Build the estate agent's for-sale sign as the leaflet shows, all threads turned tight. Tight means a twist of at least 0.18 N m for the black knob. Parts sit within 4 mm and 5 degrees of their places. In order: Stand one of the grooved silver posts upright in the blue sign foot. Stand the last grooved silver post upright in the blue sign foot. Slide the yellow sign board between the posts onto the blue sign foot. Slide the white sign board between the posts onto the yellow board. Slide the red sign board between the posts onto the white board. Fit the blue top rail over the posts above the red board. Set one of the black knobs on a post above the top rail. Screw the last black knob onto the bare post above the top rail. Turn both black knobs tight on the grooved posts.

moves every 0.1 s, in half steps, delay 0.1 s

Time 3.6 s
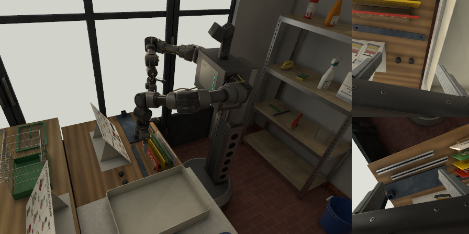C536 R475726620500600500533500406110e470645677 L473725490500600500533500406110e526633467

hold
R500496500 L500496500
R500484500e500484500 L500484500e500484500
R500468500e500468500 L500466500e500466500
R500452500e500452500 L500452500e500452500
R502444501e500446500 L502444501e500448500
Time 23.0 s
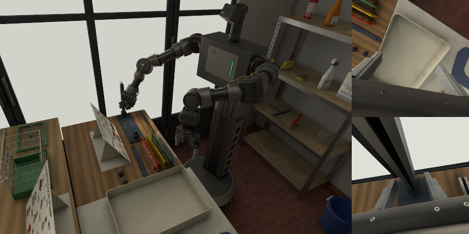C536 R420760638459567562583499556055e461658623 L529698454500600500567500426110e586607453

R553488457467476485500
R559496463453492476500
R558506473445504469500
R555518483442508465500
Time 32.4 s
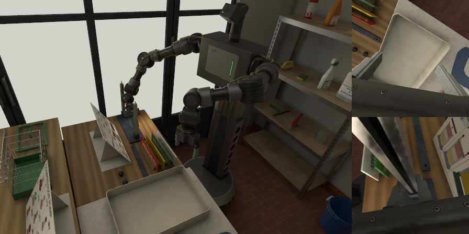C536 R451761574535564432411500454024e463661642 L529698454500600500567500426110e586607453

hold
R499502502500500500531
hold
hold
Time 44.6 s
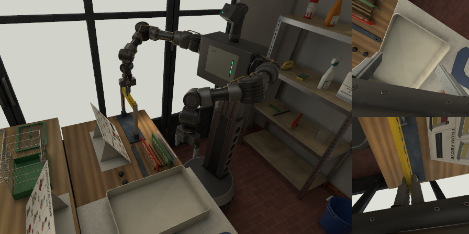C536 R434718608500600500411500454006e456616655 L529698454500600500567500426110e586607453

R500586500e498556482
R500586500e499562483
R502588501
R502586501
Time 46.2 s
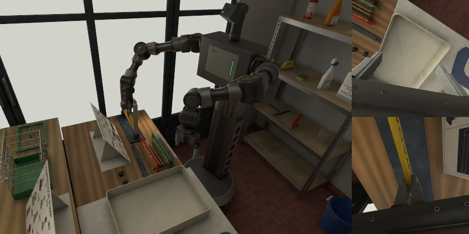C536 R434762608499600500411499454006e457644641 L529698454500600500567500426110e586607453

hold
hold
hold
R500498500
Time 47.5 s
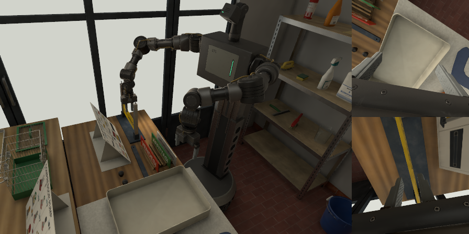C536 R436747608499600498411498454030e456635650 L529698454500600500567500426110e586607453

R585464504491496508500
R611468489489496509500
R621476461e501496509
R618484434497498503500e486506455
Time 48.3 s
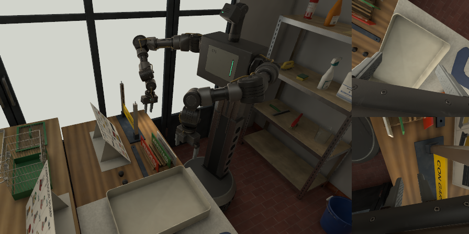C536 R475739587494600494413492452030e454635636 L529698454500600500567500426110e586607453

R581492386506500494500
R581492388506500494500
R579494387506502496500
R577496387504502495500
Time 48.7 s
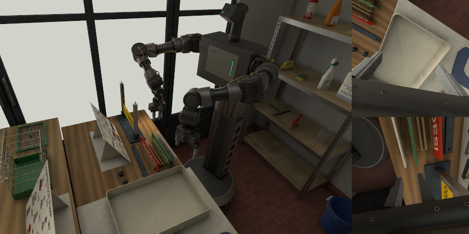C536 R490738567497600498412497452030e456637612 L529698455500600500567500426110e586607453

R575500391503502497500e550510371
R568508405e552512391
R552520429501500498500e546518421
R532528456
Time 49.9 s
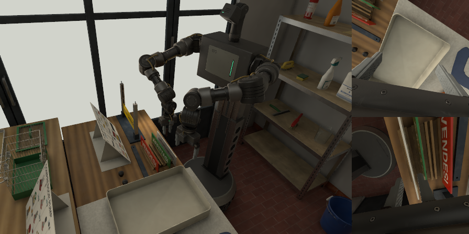C536 R507745543500600500412500453030e470644580 L530698454500600500567500426110e586607453

R498582499
R500586500
R502582501
R502572501
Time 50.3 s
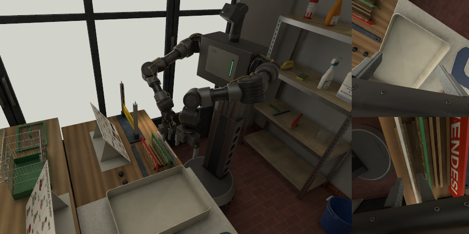C536 R507761543500600500412500453030e474654581 L529698454500600500567500426110e586607453

R500562500
R500548500
R500534500
R500518500
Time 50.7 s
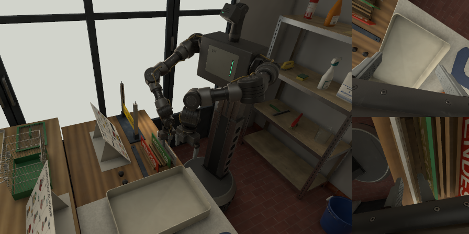C536 R507773543500600500412500453030e479663581 L529698454500600500567500426110e586607453

hold
hold
R500498500500502500471
hold
hold
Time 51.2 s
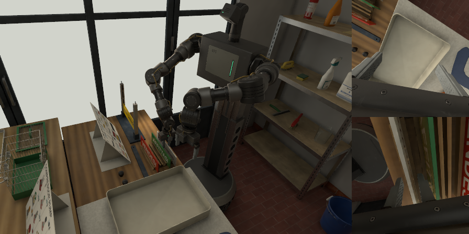C536 R507775543500600500412500453030e480665581 L529698454500600500567500426110e586607453

hold
hold
hold
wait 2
R500474500
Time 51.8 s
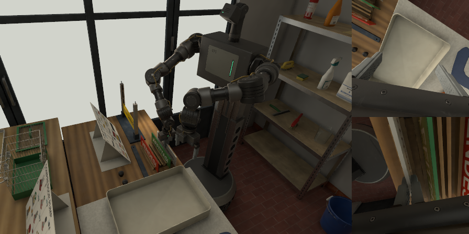C536 R507775543500600500412500453006e480665581 L529698454500600500567500426110e586607453

R500446500
R500420500
R499412502
R497404503
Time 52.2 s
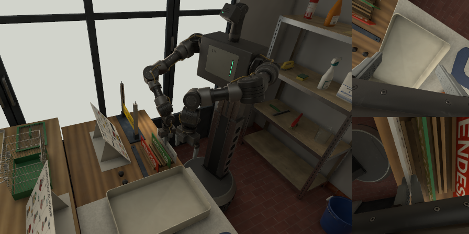C536 R507766543500600500412500453006e476659581 L529698454500600500567500426110e586607453

R493402508
R475400525504500501500e464422513
R451400545508500503500
R434408562509502505500
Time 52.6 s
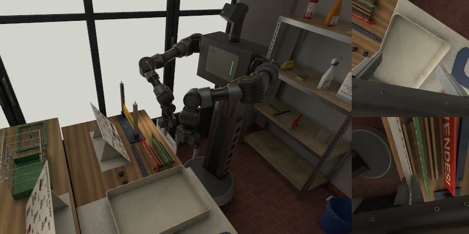C536 R503743546499600501412499453006e467641585 L529698454500600500567500426110e586607453

R425418572509502505500
R423424577509502503500
R425422578
R430418575e465420591
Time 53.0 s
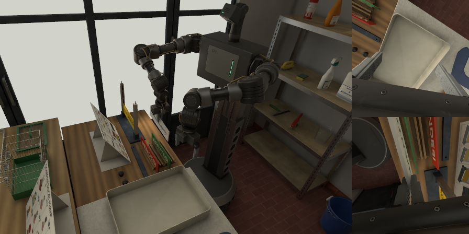C536 R491729558496600506411499454006e460631595 L529698454500600500567500426110e586607453

R435414573e475404591
R437410572501500498500e483412600
R437412572499500497500e488430616
R433414572497498497500e497440626
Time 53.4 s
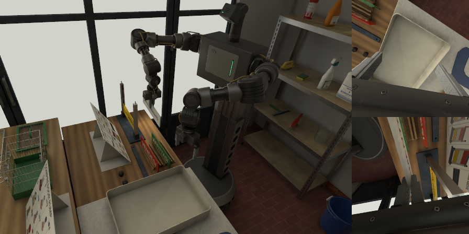C536 R477712573497600507411500454006e454614614 L529698454500600500567500426110e586607453

R427420570495498496500
R421426570e512456618
R415430570496500499500e519456604
R411440569496502499500e522466590
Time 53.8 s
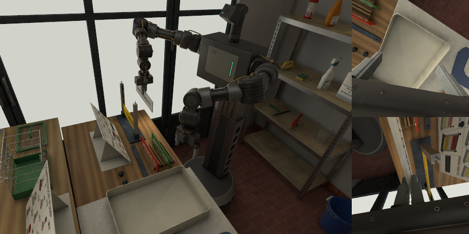C536 R463695587499600503412501453006e455603640 L529698455500600500567500426110e587607453

R409448568e521482581
R410458566498502499500e517494561
R416470560
R433488547499500502500
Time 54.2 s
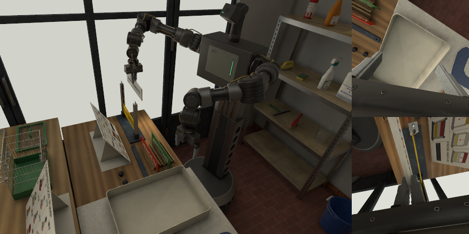C536 R445685601500600501411501454006e459599656 L529698454500600500567500426110e586607453

R454504531
R476518515
R492522506
R500516500
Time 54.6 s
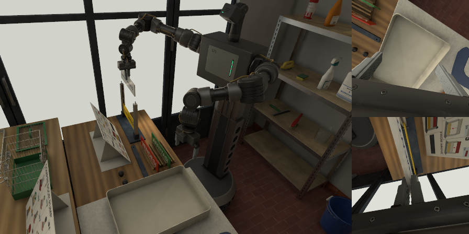C536 R434685608500600500411500454006e460601660 L529698455500600500567500426110e586607453

hold
hold
hold
R501516498498502499500
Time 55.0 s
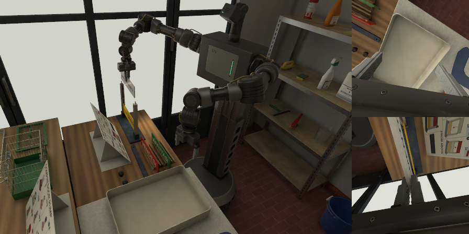C536 R434687608500600500411500454006e460601660 L529698454500600500567500426110e586607453

R501532498
R500540500
R500538500
R500536500
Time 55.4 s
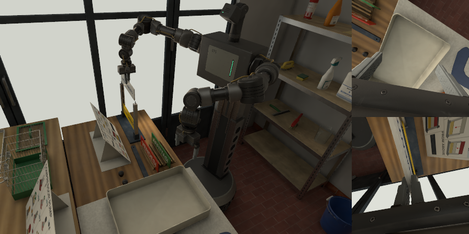C536 R434693608500600500411500455006e459604660 L529698454500600500567500426110e586607453

R501534498
R502534501
R502538501
R500554500
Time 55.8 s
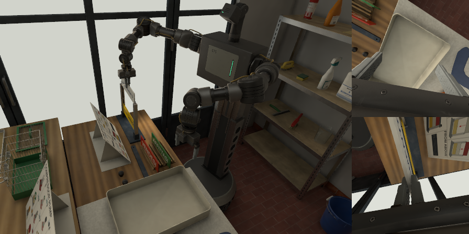C536 R434701608500600500411500455006e458608658 L529698454500600500567500426110e586607453

R500570500
R500578500
R500580500
R500578500
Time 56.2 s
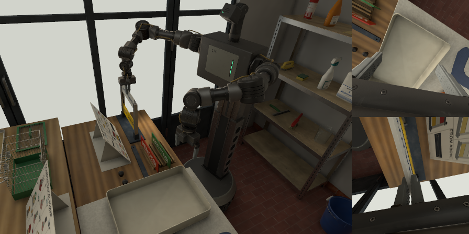C536 R434714608500600500411500455006e457613656 L529698454500600500567500426110e586607453

R502576501e494552487
R502576501e498556489
R502578501
R500564500
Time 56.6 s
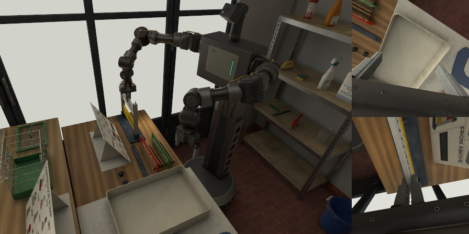C536 R434730608500600500411500455006e456623653 L529698454500600500567500426110e586607453

R500548500
R500532500
R500522500
hold
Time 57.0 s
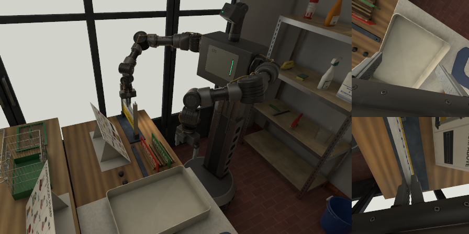C536 R434740608500600500411500455006e455629649 L529698454500600500567500426110e586607453

R501502498
hold
hold
R500502500500500500524
R500500500
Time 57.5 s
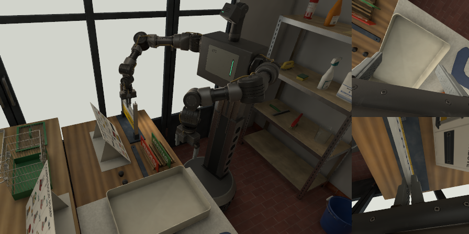C536 R434740608500600500411500455008e455630649 L529698454500600500567500426110e586607453

hold
hold
hold
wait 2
R500472500
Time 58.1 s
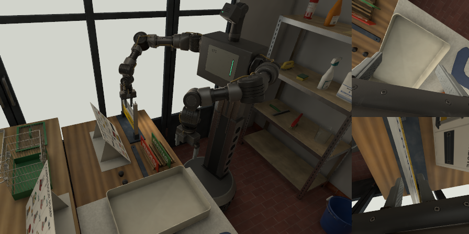C536 R434740608500600500411500455030e455630649 L529698454500600500567500426110e586607453

R501442498
R499422496
R500420487
R493426459
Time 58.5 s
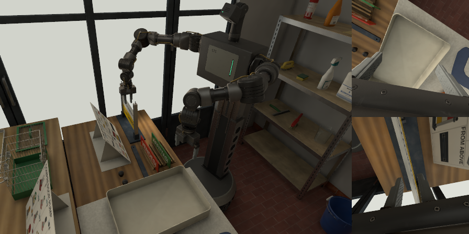C536 R434729607500600500411499455030e456625652 L529698454500600500567500426110e586607453

R487438428502502501500
R481456394504504501500
R484476374504506501500
R492492362504504499500
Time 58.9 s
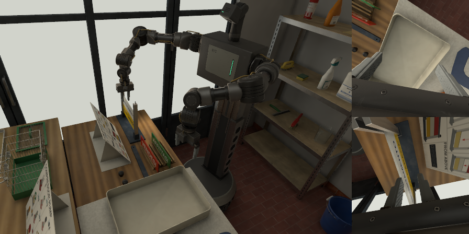C536 R431718592499600501410500457030e454620643 L529698455500600500567500426110e586607453

R508502365504504499500
R535508373503502497500
R563512384502500494500e517512389
R586514403500498494500e518510417
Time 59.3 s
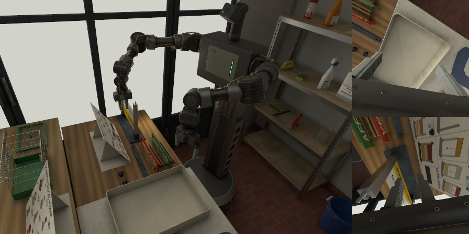C536 R435719565501600504409502458030e454621616 L529698454500600500567500426110e586607453

R601516414498496495500
R610520419497496497500
R611526422498494499500
R606530420497494503500
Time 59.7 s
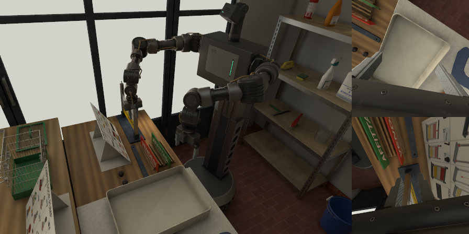C536 R455722547504600503410505456030e458624601 L529698455500600500567500426110e586607453

R604540419497496503500
R588558427496496505500
R572572438
R548572459497498503500
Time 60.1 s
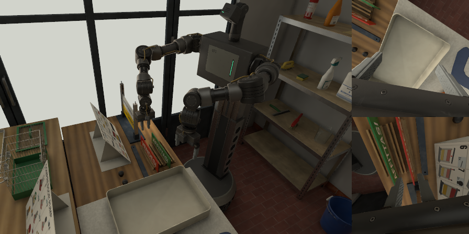C536 R476734531501600501412501453030e467635582 L530698454500600500567500426110e586607453

R524562479
R506538494
R500514500
hold
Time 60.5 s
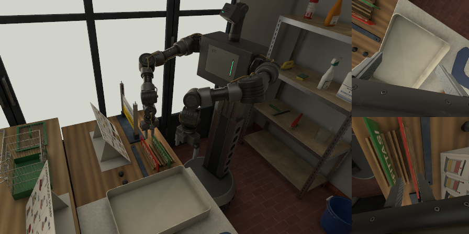C536 R479742528500600500412500453030e471641579 L529698454500600500567500426110e586607453

hold
hold
R500522500
R500548500
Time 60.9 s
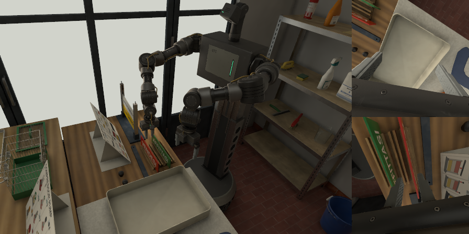C536 R479742528500600500412500453030e470641579 L529698454500600500567500426110e586607453

R502572501
R501582498
R500586500
R500582500
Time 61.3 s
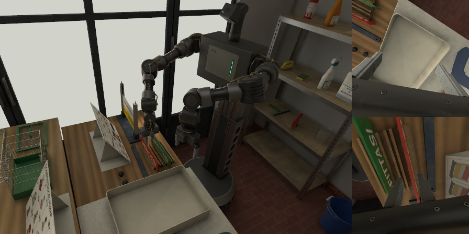C536 R479757528500600500412500453030e475649577 L529698454500600500567500426110e586607453

R500572500
R500560500
R500548500
R500536500
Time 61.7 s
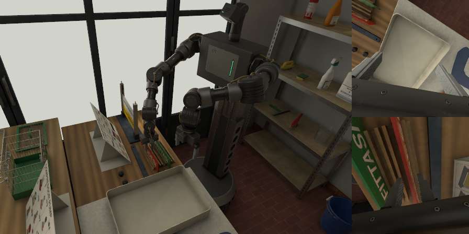C536 R479771528500600500412500453030e482660574 L529698454500600500567500426110e586607453

hold
R500506500
hold
R500500500500500500471
hold
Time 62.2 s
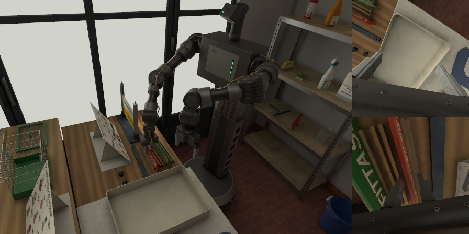C536 R479775528500600500412500453030e486663573 L529698454500600500567500426110e586607453

hold
hold
hold
hold
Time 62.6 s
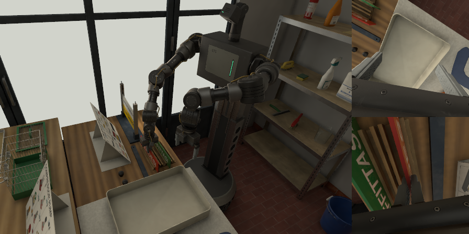C536 R479774528500600500412500453006e486663573 L529698454500600500567500426110e586607453

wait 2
R502474501
R502444501
R497418501
R499410502
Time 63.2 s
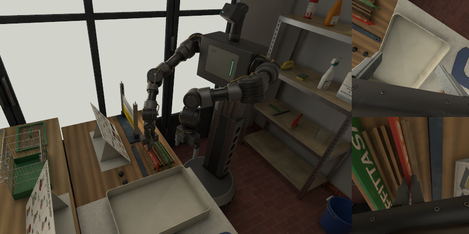C536 R479770527500600500412500453006e482660574 L529698454500600500567500426110e586607453

R497402501
R491398501502498501500
R470394509502492505500
R444394515504488508500
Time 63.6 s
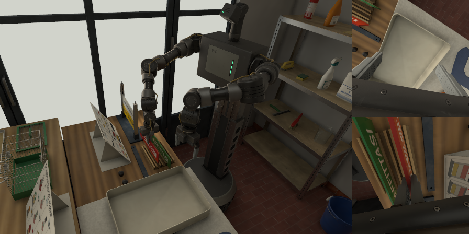C536 R478748528499600500412499452006e471642579 L529698454500600500567500426110e586607453

R422400530505488510500
R411408544506492508500
R415414558504498506500
R420414566503502503500
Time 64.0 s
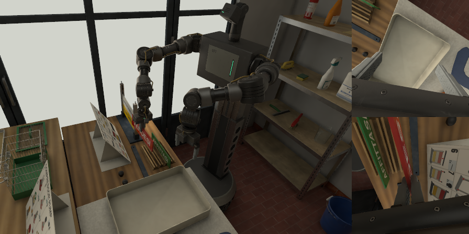C536 R465731533493600502416496446006e466631584 L529698454500600500567500426110e586607453

R431414573502506501500e464430574 Le500502500
R437412578501508498500
R444414582501510496500
R447414588501510496500e480434590
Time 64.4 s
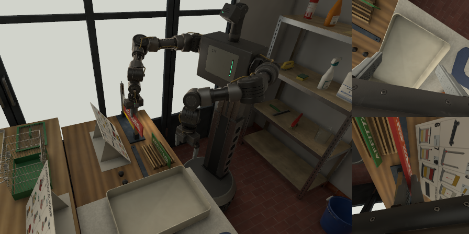C536 R450714547493600503414495449006e458617599 L529698454500600500567500426110e586607453

R453420594501510496500e487434588
R460424598499508496500e492440599
R466428605499506496500e495454606
R471434610499504496500e502460613
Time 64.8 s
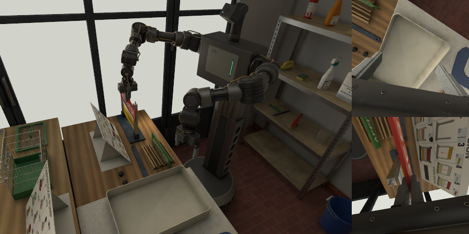C536 R440697565495600504411498454006e455605618 L529698454500600500567500426110e586607453

R478442615499504496500e511456611
R483450617497502497500e516464613
R488460616497498497500
R492472611
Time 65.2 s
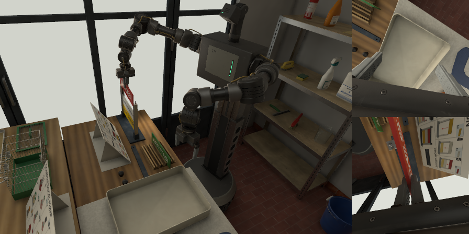C536 R435684591498600502410499456006e457597647 L529698454500600500567500426110e586607453

R495492589499498497500
R498508561499498497500
R498520531
R500524513
